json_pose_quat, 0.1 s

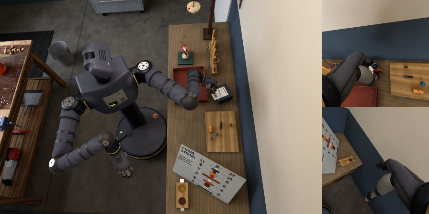R 497 -74 1263, 0 0 -100, 100 0 0, 96, tips 15 -12 123, 21 106 124, 4 106 125, -13 107 122, -28 104 102. L 251 593 1031, 42 -1 -91, -3 -100 0, 0, tips 18 -37 124, 19 -56 126, 7 -45 63, -10 -43 56, -22 -42 51. Camera 783 125 2424, -39 7 -92, 43 90 -12
{"right": {"position": [0.497, -0.074, 1.263], "rotation": [0.000, -0.707, -0.707, 0.000], "gripper": 0.096, "thumb": [0.015, -0.012, 0.123], "index": [0.021, 0.106, 0.124], "middle": [0.004, 0.106, 0.125], "ring": [-0.013, 0.107, 0.122], "little": [-0.028, 0.104, 0.102]}, "left": {"position": [0.251, 0.593, 1.031], "rotation": [0.001, 0.976, -0.014, 0.216], "gripper": 0.000, "thumb": [0.018, -0.037, 0.124], "index": [0.019, -0.056, 0.126], "middle": [0.007, -0.045, 0.063], "ring": [-0.010, -0.043, 0.056], "little": [-0.022, -0.042, 0.051]}}

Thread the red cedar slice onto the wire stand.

{"left": {"position": [0.199, 0.598, 1.043], "rotation": [-0.005, 0.976, 0.012, 0.216], "thumb": [0.020, -0.054, 0.118], "index": [0.020, -0.039, 0.119], "ring": [-0.011, -0.043, 0.056], "little": [-0.021, -0.041, 0.051]}}
